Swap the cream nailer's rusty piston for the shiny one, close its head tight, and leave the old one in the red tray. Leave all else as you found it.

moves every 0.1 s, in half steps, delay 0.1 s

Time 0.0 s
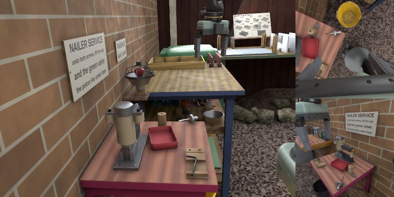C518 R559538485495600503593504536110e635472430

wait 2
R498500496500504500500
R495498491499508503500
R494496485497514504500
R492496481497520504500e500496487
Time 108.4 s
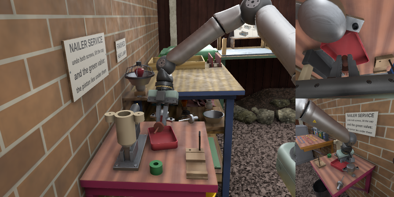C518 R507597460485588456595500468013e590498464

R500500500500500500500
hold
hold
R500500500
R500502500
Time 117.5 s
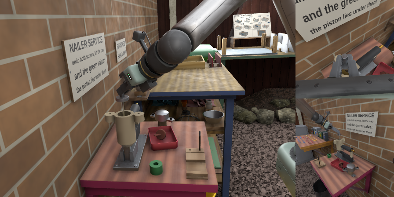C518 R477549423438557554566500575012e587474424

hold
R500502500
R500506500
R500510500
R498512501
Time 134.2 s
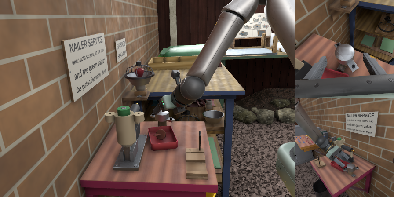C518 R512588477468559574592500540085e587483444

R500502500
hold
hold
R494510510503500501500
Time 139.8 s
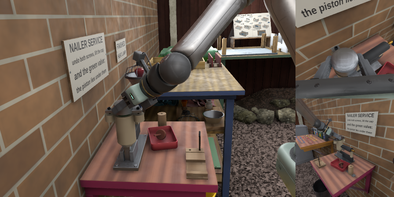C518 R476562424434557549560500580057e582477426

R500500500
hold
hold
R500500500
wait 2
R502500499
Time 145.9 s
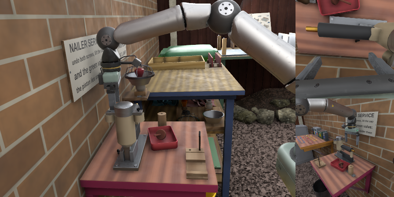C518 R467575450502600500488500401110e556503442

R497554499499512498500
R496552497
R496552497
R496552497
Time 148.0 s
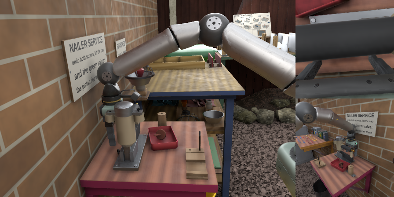C518 R466600448502600500486500401110e550511443

R501512497
R500510496499500498500
R500510496
R501512497
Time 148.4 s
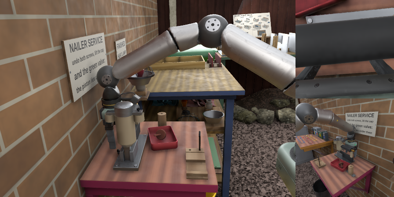C518 R466602447503600500486500401110e549512443

R501512497
R501510497
R501510497
R501510497
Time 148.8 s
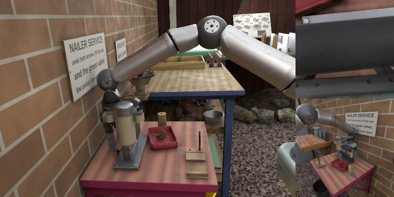C518 R466605446503600500486500401110e549513443

R500510496499500498500e498510505
R502510495
R503510496
R501508493501500497500
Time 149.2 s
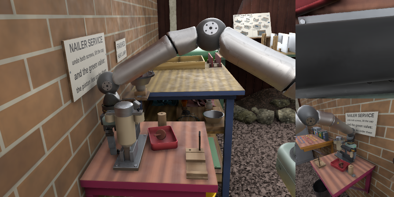C518 R467607445504600499486500401110e548514444

R500506491
R500504491
R502502490
R501502488
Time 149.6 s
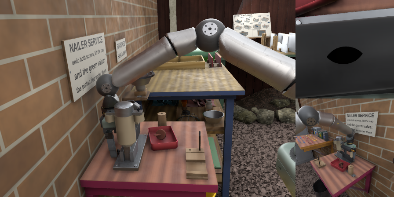C518 R467608443505600500486500401110e547514443

R501502488
R499500489
R499500489
R501500488
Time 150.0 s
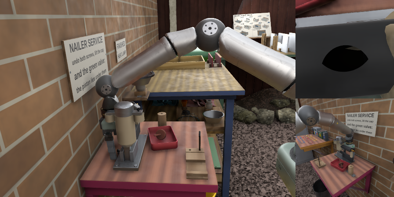C518 R467608441505600500486500401110e547514442

R501500488
R499500489
R499500489
R500500491
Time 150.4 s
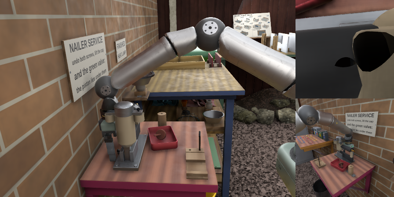C518 R467608438505600500486500401110e546513441

hold
hold
R500500500500500500460
R500500500500500500460
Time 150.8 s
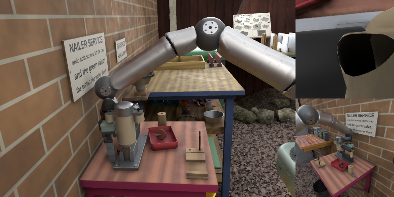C518 R467608438505600500486500401104e546513440

R500500500500500500460
R500500500500500500470
hold
hold
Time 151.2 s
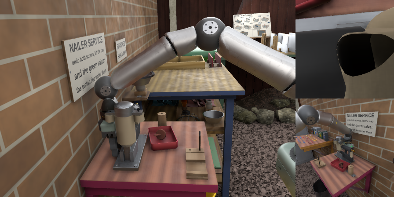C518 R467608438505600500486500401044e546513440

hold
R500504500
R498508501
hold
hold
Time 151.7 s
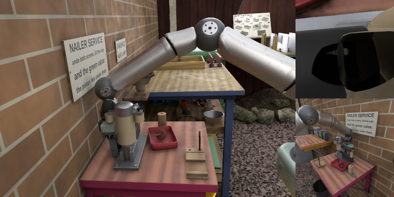C518 R467609438505600500486500401044e546514440

R500502500
R500500500
hold
R500500500500500500497
R500500500500500500496
hold
R500500500500500500497
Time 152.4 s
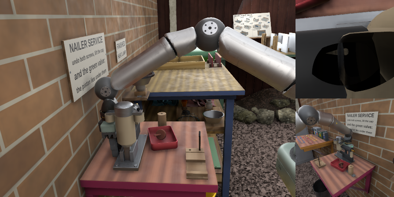C518 R467609438505600500486500401040e546514440

hold
R498500501500500500497
hold
R500500500500500500497
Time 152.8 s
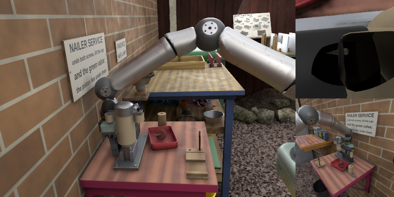C518 R466609438505600500486500401034e546514440

hold
R500500500500500500497
hold
R500500500500500500497
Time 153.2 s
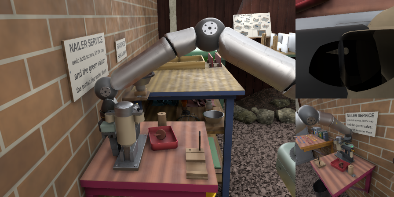C518 R466609438505600500486500401028e546514440

hold
R500500500500500500497
hold
R500500500500500500497
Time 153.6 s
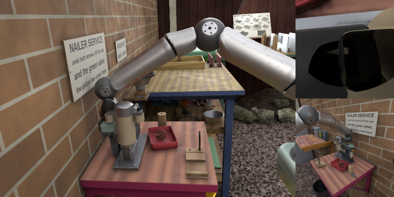C518 R466609438505600500486500401020e546514440

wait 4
R501496506
R500494513
R501496520
R501500520
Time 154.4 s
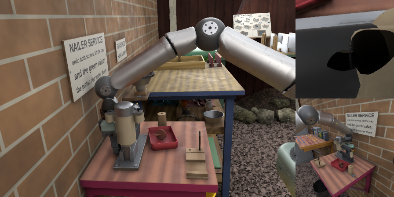C518 R467608440505600500486500401020e547514441

R501498522
R501494522
R498486522501500502500
R496476518500500504500
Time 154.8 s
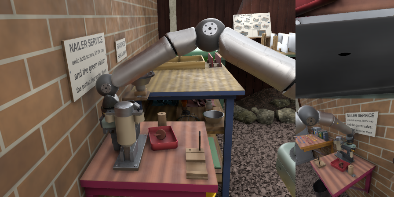C518 R467607445505600500486500401020e548514443

R498468513
R498464508501500502500
R496464502501500502500
R498466501
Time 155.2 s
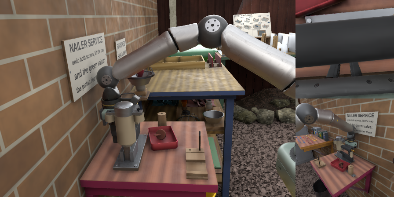C518 R466599447503600500486500401020e550511443

R498470501e509492504
R498478501501500502500
R499490503
R500496500
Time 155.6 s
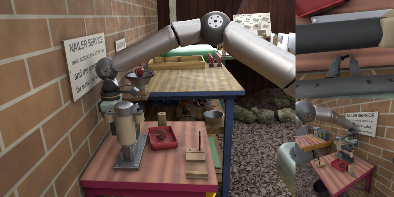C518 R466594447501600500486501401020e551509443

hold
hold
R500486500
R500468500
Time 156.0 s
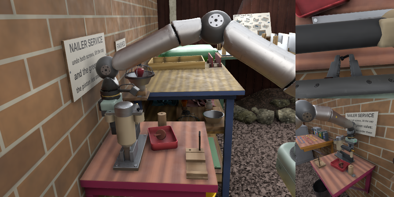C518 R466593447502600500486501401020e551508443

R502448499
R506434499
R520428494499502498500
R536430488499504498500
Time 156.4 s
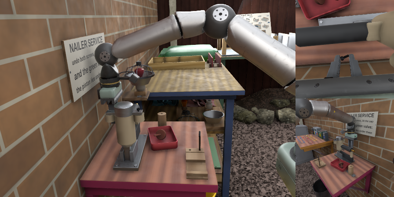C518 R468579447502600500485500401020e555502441

R555438480500506500500
R569450472499508498500
R579466465499508498500e569440484
R582484459499508498500
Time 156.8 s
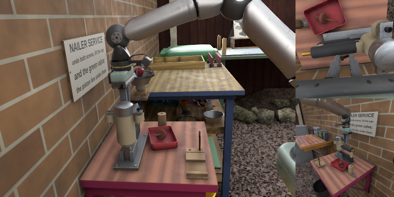C518 R482568441502600500480500402020e569488437

R580506455499508498500
R577526453499508498500
R569542455499508498500
R561554457498508496500
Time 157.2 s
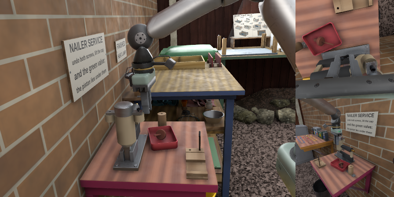C518 R499573431503600499474500404020e581479430

R551566459498508496500
R546574462499506498500
R538578464500506500500e488506504
R529582469499506498500
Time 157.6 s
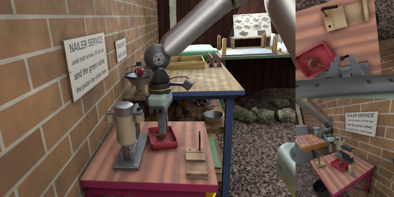C518 R510591421504600499468500405020e581478429

R522580477499506498500
R514572484500504500500
R509554491
R503536496
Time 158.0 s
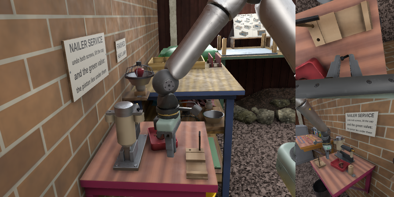C518 R513605418505600498465500406020e574482431

R500522500
R500514500
R500510500
R500508500
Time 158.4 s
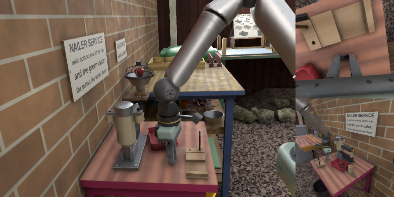C518 R513609418505600498465500406020e571484431

hold
hold
R500500500500500500510
hold
hold
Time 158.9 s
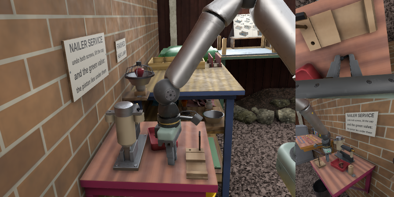C518 R513609418505600498465500406030e571484431

hold
R500498500
R500488500500496500500
R500476500498488501500
R501476502496462502500
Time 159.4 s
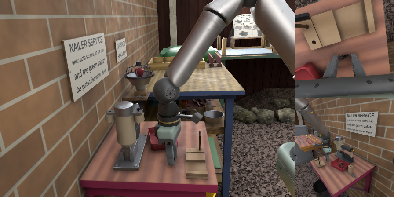C518 R513606418504600498470499405030e573483431

R503482505495434503500e520502530
R501488506493416504500e520510542
R501494506494406506500e517514545
R501498506495400507500
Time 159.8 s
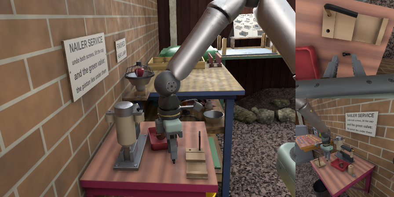C518 R513603419503600496539495408030e577485439

R504498507493400508500
R503498505493400508500e517524554
R501500506496402509500
R501500506496412509500
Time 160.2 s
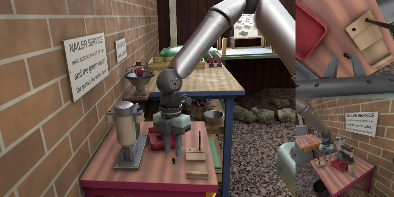C518 R514603421501600493588496452030e581490450

R502500504498426508500
R501500502498448505500e511520528
R501500502499470503500
R499500503499486503500
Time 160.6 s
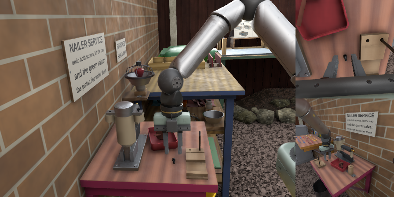C518 R514603421500600491600500492030e583494457

hold
hold
R501510497504500500497
R501518493506498499500
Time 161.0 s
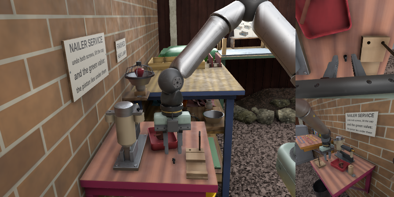C518 R514604421499600492600500494028e582494456

R501520493506498499497
R502520499502500499497
R500516500500500500497
R498514501500500500497
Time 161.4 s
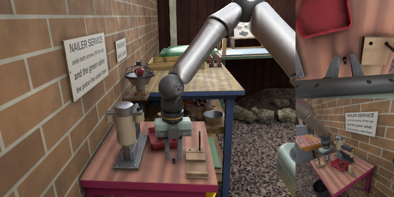C518 R514608421500600495600500495022e579495455

R499508498500500500497
R500502500500500500497
R500500500500500500497
R500500500500500500497
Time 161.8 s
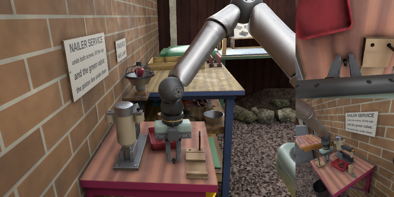C518 R514609420500600495600500495016e579495455

R500500500500500500497
R500500500500500500497
R500500500500500500497
R500500500500500500497
